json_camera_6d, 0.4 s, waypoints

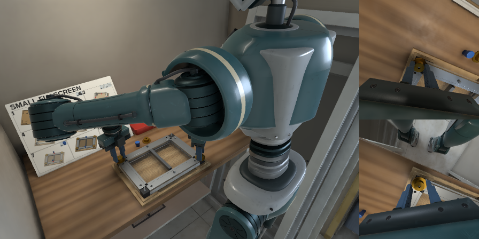R 81 133 893, 4 84 54, -28 53 -80, 35. L -238 147 902, 4 84 54, 66 -43 61, 24. Base. Camera 1479, -4 -84 -54
{"right": {"position": [0.081, 0.133, 0.893], "rotation": [0.960, 0.118, -0.254, -0.277, 0.531, -0.801], "gripper": 0.035}, "left": {"position": [-0.238, 0.147, 0.902], "rotation": [-0.746, -0.332, 0.577, 0.665, -0.426, 0.614], "gripper": 0.024}, "base": [0.000, 0.000, 0.000]}

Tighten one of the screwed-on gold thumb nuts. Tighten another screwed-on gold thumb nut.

{"right": {"position": [0.081, 0.133, 0.893], "rotation": [0.809, -0.344, 0.477, 0.587, 0.423, -0.690], "gripper": 0.035}, "left": {"position": [-0.238, 0.147, 0.901], "rotation": [-0.743, -0.334, 0.580, 0.668, -0.425, 0.611], "gripper": 0.016}, "base": [-0.001, 0.000, 0.000]}
